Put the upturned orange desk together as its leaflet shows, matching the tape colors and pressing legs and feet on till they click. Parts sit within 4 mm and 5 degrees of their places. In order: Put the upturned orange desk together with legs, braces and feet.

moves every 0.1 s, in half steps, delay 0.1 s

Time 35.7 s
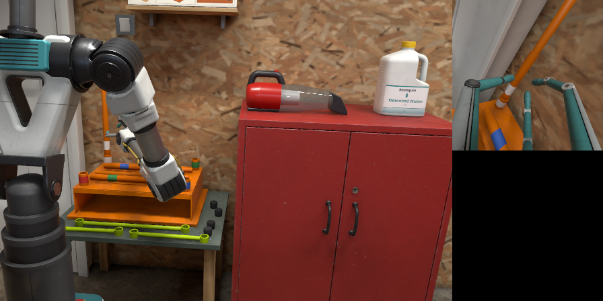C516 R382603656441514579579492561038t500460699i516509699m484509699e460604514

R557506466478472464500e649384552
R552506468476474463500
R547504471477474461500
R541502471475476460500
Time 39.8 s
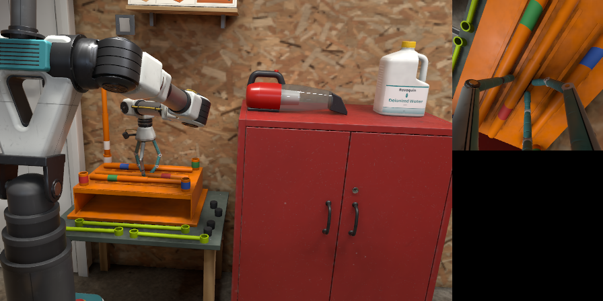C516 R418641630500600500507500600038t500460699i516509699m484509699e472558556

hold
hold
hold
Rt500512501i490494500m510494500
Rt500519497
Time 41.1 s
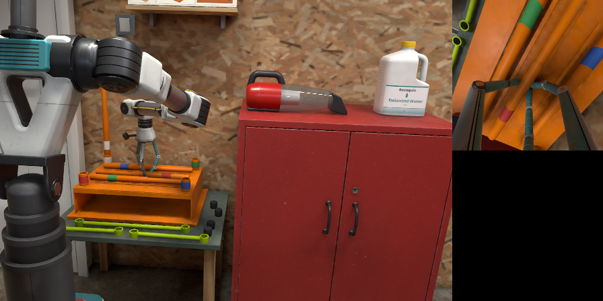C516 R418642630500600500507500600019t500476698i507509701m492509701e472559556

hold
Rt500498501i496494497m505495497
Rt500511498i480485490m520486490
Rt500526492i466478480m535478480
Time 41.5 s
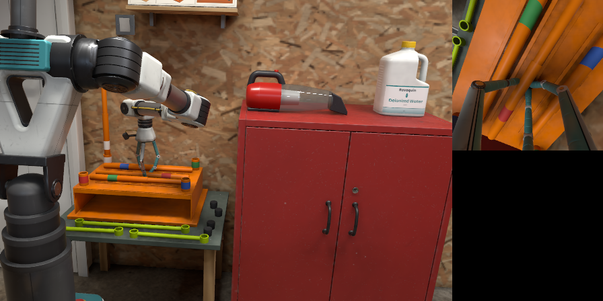C516 R418642630500600500507500600019t500473699i507507701m492507701e472559556

R499494497t500540485i459474474m540475474
R499484497i461475475m538475475
R499472497i462474474m538474475
R496452499t500535487i462472474m537472475e508478507
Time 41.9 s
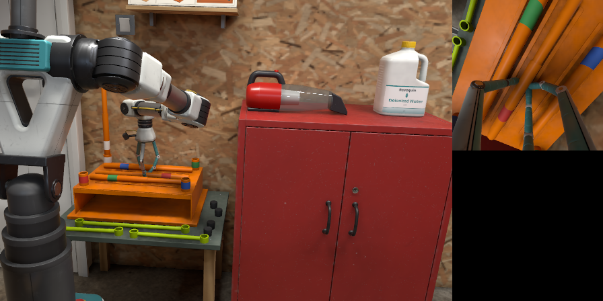C516 R418642630500600500507500600014t500473698i503506699m497506699e472559556

R494438498501500504500e513472506
R489426496501500511500
R482420492500500519500
R473420487500498527500t500536487i463472475m536472475
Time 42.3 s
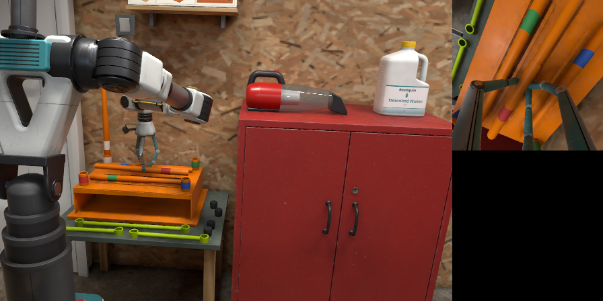C516 R417634630498600500507500600014t500472698i503505699m496505699e474555556

R463420486500498538500
R457420482501496544500
R454420481501496549500i464471475m536471475
R452420480501496549500
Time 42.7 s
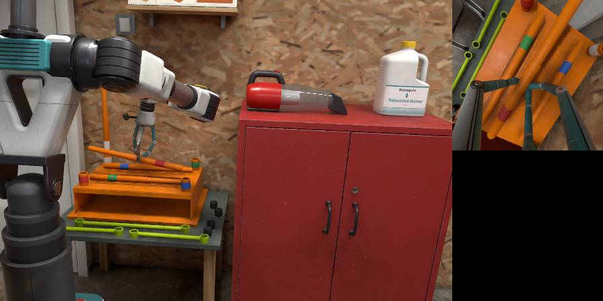C516 R411622628481598501506500600014t500472698i503505699m496505699e480553554

R450420480503496551500
R449422482503498551500i465471476m535471476e534508471
R450426480503498551500
R448430479501498551500
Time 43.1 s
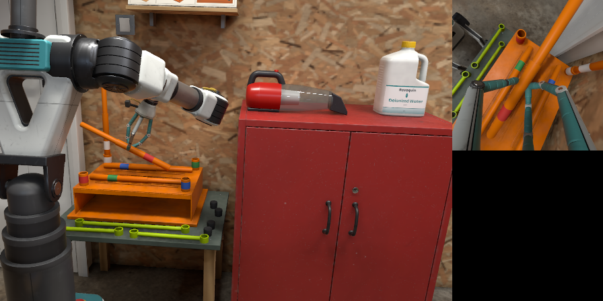C516 R402610625456590501504501600013t500472698i503504699m496504699e486555549

R447434477501496551500t500538486i466471476m535470476
R445440474501496551500
R444446472503496551500i467470477m534470476
R443452469503496551500
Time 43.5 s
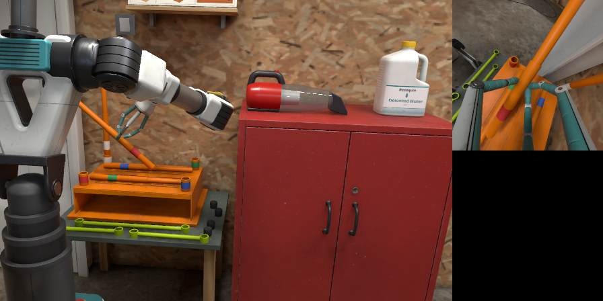C516 R393600622436577501502501600013t500471698i503504699m496504699e490558545

R443456467503498551500
R441460467501498551500i469471478m534471477
R440464464501498551500
R438466463501496551500
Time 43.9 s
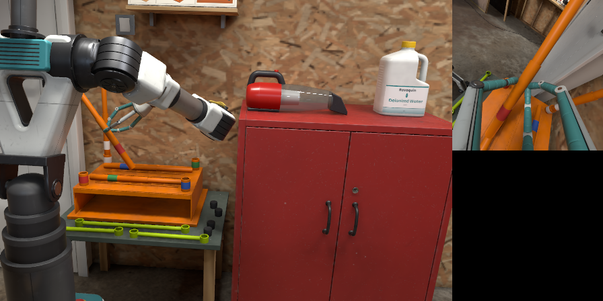C516 R382590617416554500500500600013t500471698i503503699m495503699e491565539

R438468465503498551500
R436468465502498553500t500539485i470470478m533471477
R436470465501498551500
R441472467502498547500m532471478e459562472
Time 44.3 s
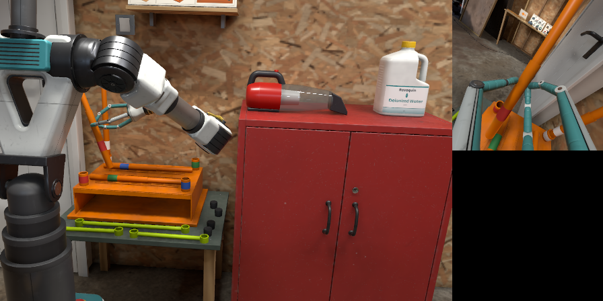C516 R373585612405532499499499600013t500471698i503503699m496503699e488575534

R448478471502498540500e459554476
R462494480500498532500i471471479
R473510485499498523500
R484520491
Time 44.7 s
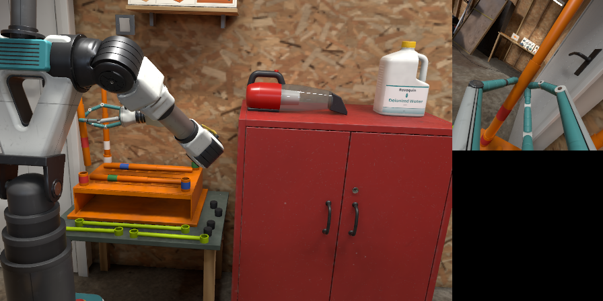C516 R363579607400506498498498600013t500470698i503503699m496503699e482584529

R492522493i472470479m531471478
R495514496501500503500
Rt500540485i472470480m530471479
hold
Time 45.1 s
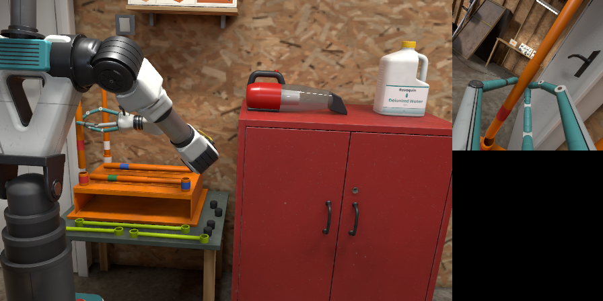C516 R361582606400500498498499600013t500470698i503503699m496503699e479587528

hold
Ri473470480
hold
Ri474470481m529471480
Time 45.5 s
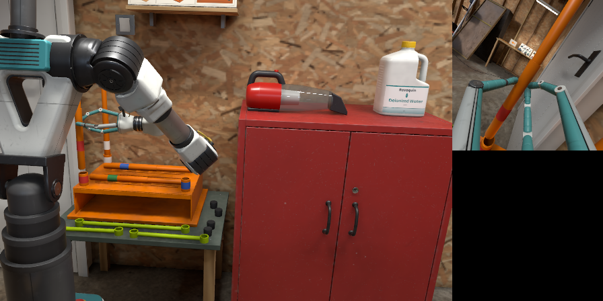C516 R361583606400500498498498600013t500470698i503503699m495503699e478588527

hold
hold
hold
Ri475470481m528470480
hold
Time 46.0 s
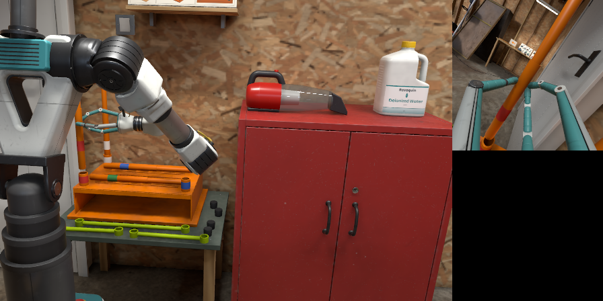C516 R361583606400500498498498600013t500470698i503503699m496502699e478588527

hold
R498498499t500541484i476470481m527471481
R497504501
R497508503
R497510503i477469482m526470482
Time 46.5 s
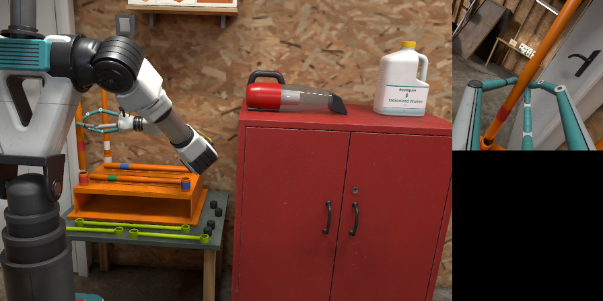C516 R361583607400500498498498600013t500470698i503502699m496502699e478588527

R499510504
R499510504
R499512504
R497512501
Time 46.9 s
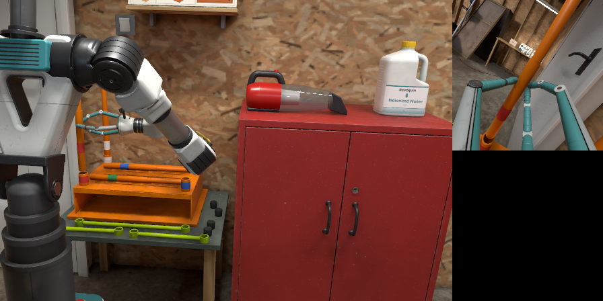C516 R361585608400500498498498600013t500469698i504502699m496502700e477588528

R496512499
R497512497
R499514497
R499514497
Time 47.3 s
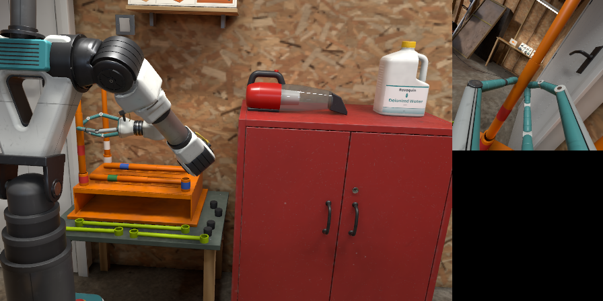C516 R361588608400500498498498600013t500469698i504502699m496502700e476589528

R498512499
R498512499
R499512497
R499514497
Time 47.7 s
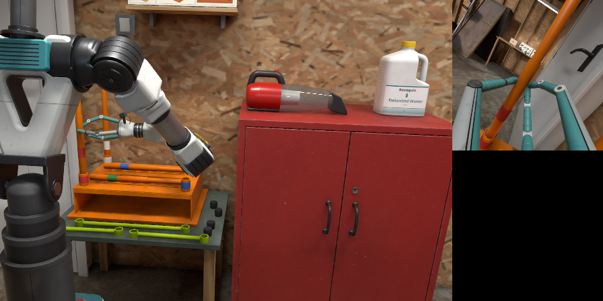C516 R361590608400500498498498600013t500469698i504502699m496502700e475590527

R499514497
R499514497
R499514497
R499512497
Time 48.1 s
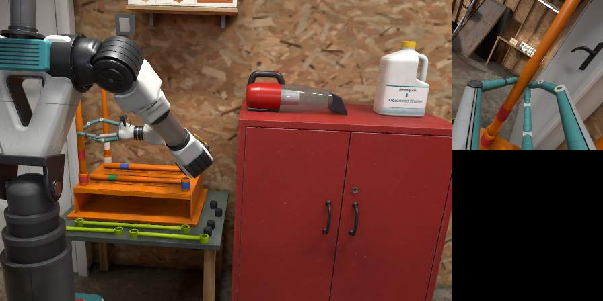C516 R361593608400500498498498600013t500469698i504502699m496502700e475591527

R498512499
R498512499
R498512499
R499512497
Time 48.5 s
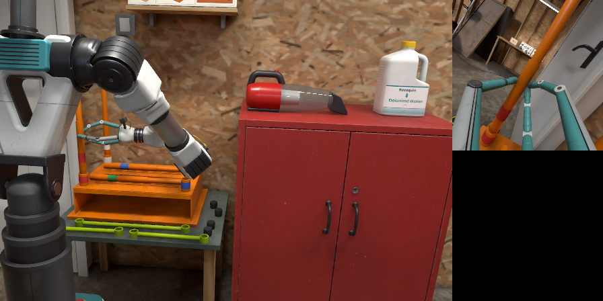C516 R361595608400500498498498600013t500469698i504502699m496502700e474591526

R497512497
R497512497
R496512499t500542484i477470483m525470481
R498514499
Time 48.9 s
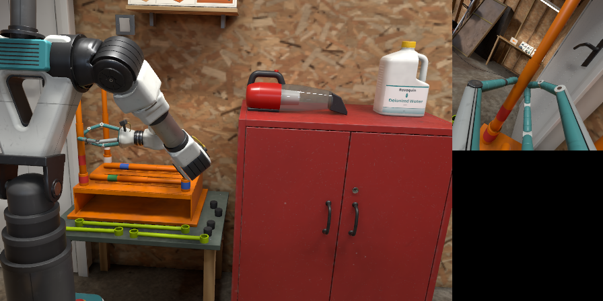C516 R361598608400500498498498600013t500469698i504502699m496502700e473592526

R499514497
R499514497
R499512497
R499514497
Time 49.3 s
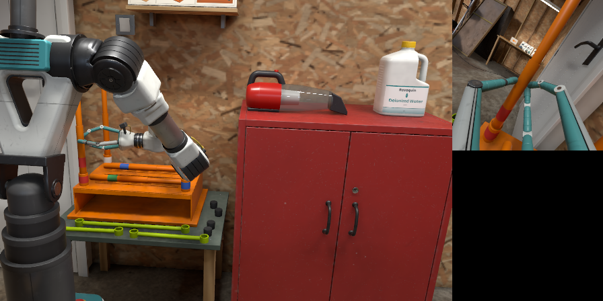C516 R361600608400500498498498600013t500469697i504502700m496502699e472593526

R499518497500500500500
R499522497
R501526498i476471482m523471482
R500530500
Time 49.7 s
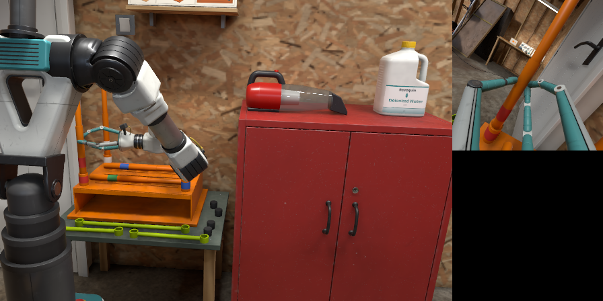C516 R361600608400498497498498600013t500469698i505501700m497501699e471593526

R499532497
R498498499501500498500t500539488i457477471m539477472
hold
hold
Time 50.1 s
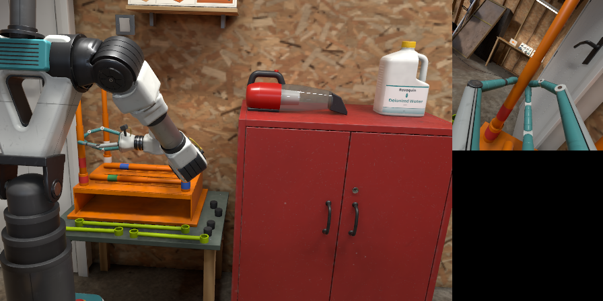C516 R361601608400498497497499600013t500469698i506502700m499502699e470593526

Rm538476473
hold
R498498499
R499498497
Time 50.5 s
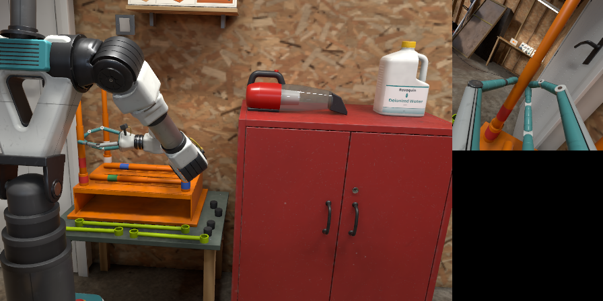C516 R361601608400498497497499600013t500470698i505502700m499502699e471593526

R499496497503502499500
R499494497
R498492499
R498490499501500498500
hold
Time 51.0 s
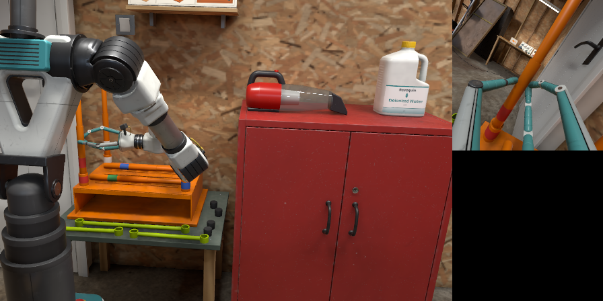C516 R361601608400499498498498600013t500470698i505503700m498503699e471593525

hold
hold
Rt500531491i464478477m534479478
Rt500492500i510505500m489505500
Rt500488500
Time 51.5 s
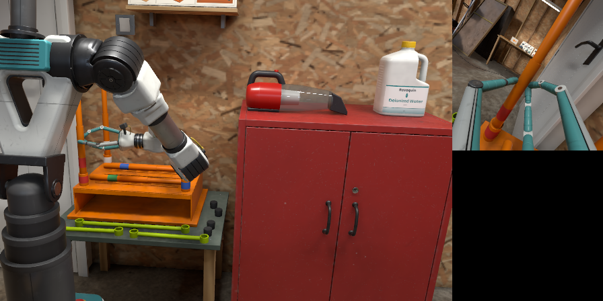C516 R361600608400500497497498600013t500470698i504503700m498503699e472593525

Rt500485500i511505500m488506500
Rt500492501i508504501
R499504497t500501501i503502500
Rt500505501
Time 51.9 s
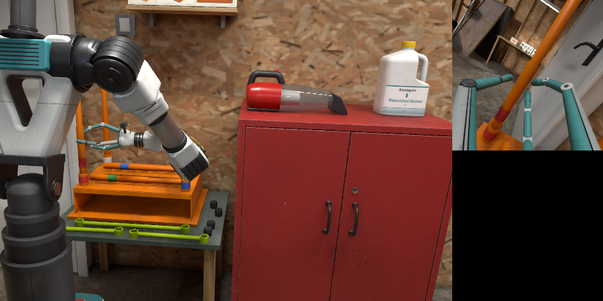C516 R361599608400500498498498600039t500455698i515508699m485509699e472593526

Rt500504501i499500500
Rt500501501
hold
hold
R509498499
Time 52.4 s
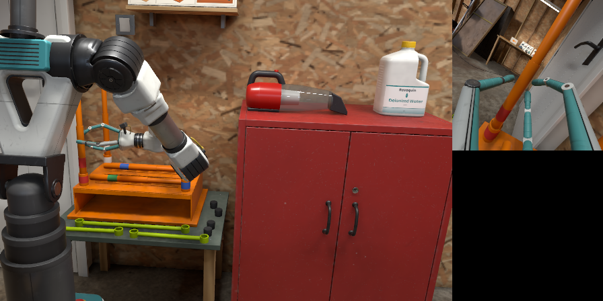C516 R361600608400500498498498600037t500460699i515509699m484509699e472593526

R521498500
R539498504503500499500
R551498506505496497500
R548500507512492495500
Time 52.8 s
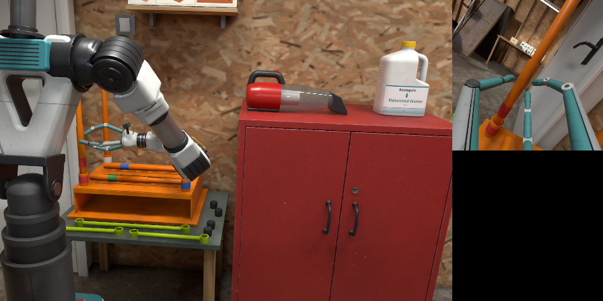C516 R365600608400500498498497600037t500460700i515509699m484509699e473592525

R539500508519486492500
R527502509527480488500
R518502510533474483500
R510504507538472481500
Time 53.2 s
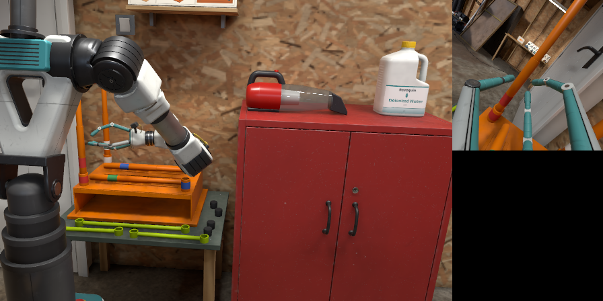C516 R371601609401505491490487599037t500460700i515509699m484509699e474590528

R508502507538470481500
R508502507540470481500
R508502507540470481500
R506502506540472479500
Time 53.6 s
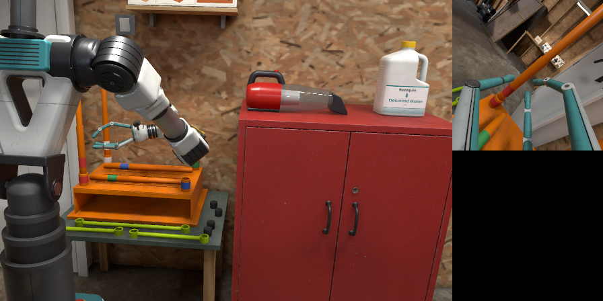C516 R373603610404518477473469591037t500460700i515509699m484509699e471584537

R506502506538472479500
R508502507538472479500e487454546
R507502504538470481500
R507502504539470483500
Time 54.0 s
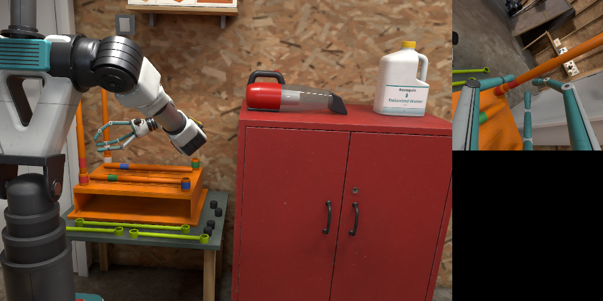C516 R375604610411533469456455578037t500460700i515509699m484509699e469578544

R505502504539468483500
R505502504539468483500
R507502504536468484500
R506502502536466486500
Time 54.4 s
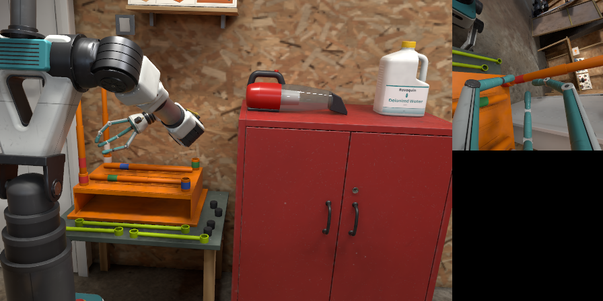C516 R377606611420548463440445558037t500460700i515509699m484509699e466572550

R506502502535466488500
R506504500537464489500
R506504500537464491500
R506504500535462490500
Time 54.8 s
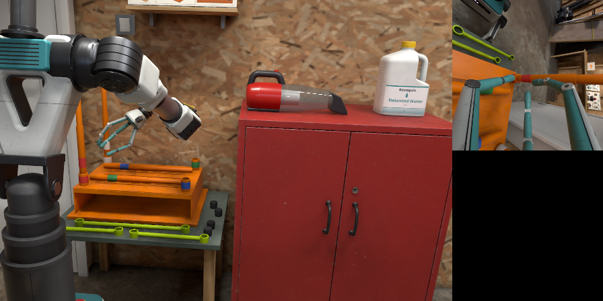C516 R379608611431560459428440535037t500460700i515509699m484509699e463568554

R504504499535462490500
R504504499535462490500
R505502497535462490500
R507504498535462490500
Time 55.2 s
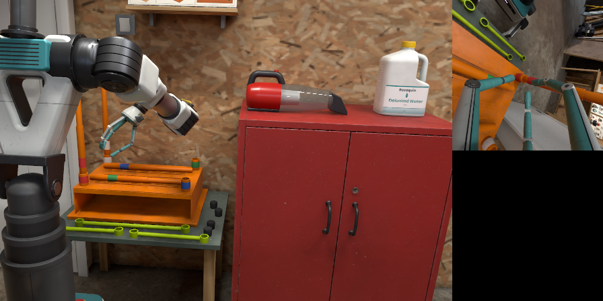C516 R381610611442571459421440508037t500460700i515509699m484509699e461565557

R505504497535462490500
R505504497535462490500
R505504497534462492500
R508504496534462492500
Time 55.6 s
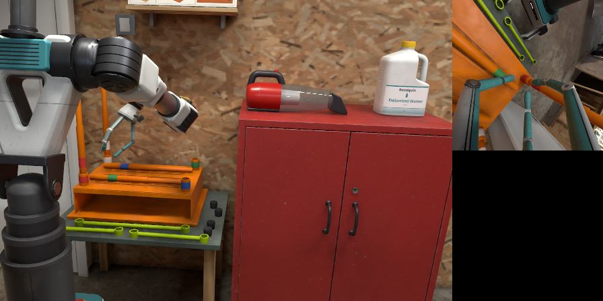C516 R382611612453579462419444483037t500460700i515509699m484509699e460563558

R508506496534462492500e512490502
R510506495534462492500
R512506495532460491500
R516508495530460491500
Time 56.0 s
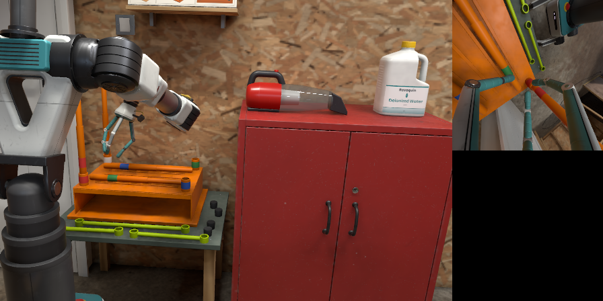C516 R385613612465589470424454454037t500460700i515509699m484509699e462562558

R521510494528458490500
R525510493526458490500
R530512493524456491500
R532512493522454490500
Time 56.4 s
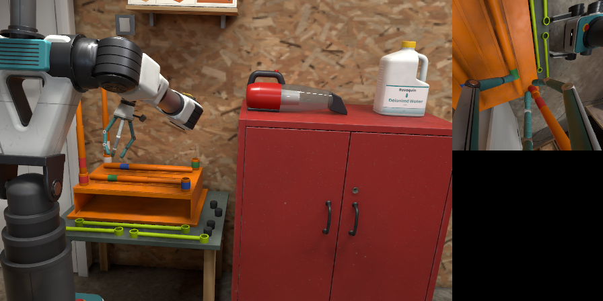C516 R389615612475594477435467432037t500460700i515509699m484509699e465561558

R534514492520454490500
R537514491521454488500
R537514491521454488500
R537514491521454488500
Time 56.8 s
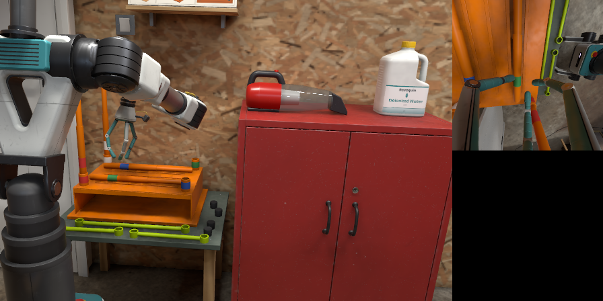C516 R395618611486598483452478415037t500460700i515509699m484509699e468560557

R537514491520454490500
R537514491520454490500
R537514491520454490500
R535518490518458489500
